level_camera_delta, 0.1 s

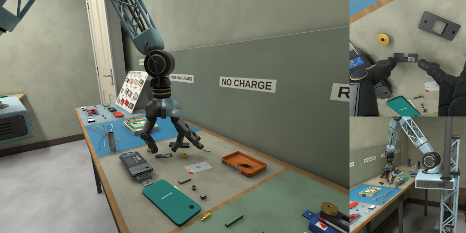R -45 279 589, 0 100 0, 100 0 10, 45, tips 0 -36 176, 30 123 159, 0 32 178, -30 119 162. Camera 316, -1 28 96, 100 4 0

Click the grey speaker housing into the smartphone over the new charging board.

R499512501500500500499t500501500i500503497m500501500r500505496
